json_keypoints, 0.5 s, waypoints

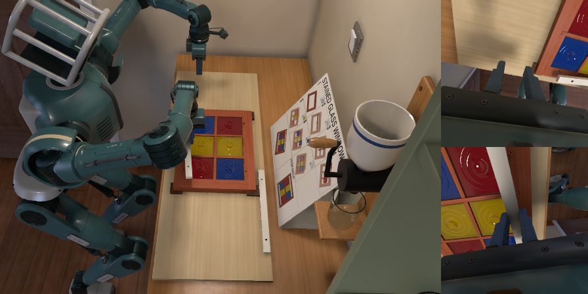R 361 22 83, -1 -1 -100, -99 -10 1, 19. L 390 308 159, 0 0 -100, 0 -100 0, 32. Base. Camera 438 -934 1118, 2 67 -74, 100 1 4
{"right": {"points": [361.9, 22.7, 203.2, 380.4, 23.6, 83.1, 341.9, 19.7, 83.4]}, "left": {"points": [389.5, 307.8, 278.5, 390.0, 281.5, 158.6, 390.0, 333.9, 158.5]}, "base": [0.0, 0.0, 0.000]}

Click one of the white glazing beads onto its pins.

{"right": {"points": [356.6, 42.7, 187.3, 366.4, 42.6, 67.3, 346.4, 42.5, 67.3]}, "left": {"points": [385.1, 323.8, 278.0, 384.9, 297.7, 158.0, 385.4, 350.1, 158.0]}, "base": [0.4, 0.1, 0.000]}
